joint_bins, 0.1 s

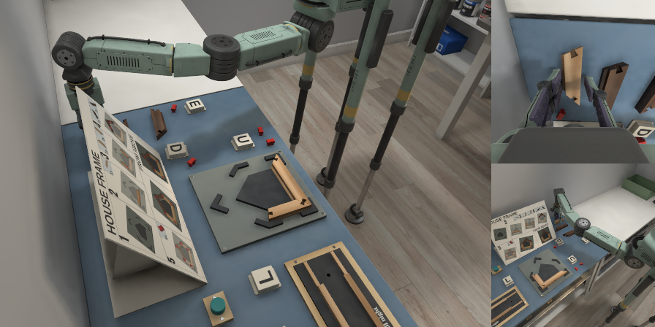R joints -23 95 87 44 -92 -96 67, 915 3 34, 0 0 -100, -100 -1 0, 40. Torso joints 591. Base. Camera 895 918 755, -32 -62 -72, -91 42 4

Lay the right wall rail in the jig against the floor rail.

128 128 128 128 128 128 128 0 128 128 128 128
